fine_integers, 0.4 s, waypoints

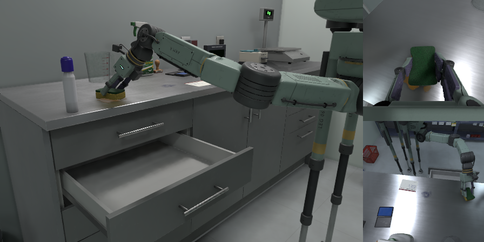R 720 -597 882, 31 -64 -71, -90 -44 0, 50. Camera 1125 317 1076, -59 -75 -30, -79 62 0
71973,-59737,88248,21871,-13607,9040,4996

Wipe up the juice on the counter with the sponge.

77007,-57318,88227,21900,-13595,9058,4837
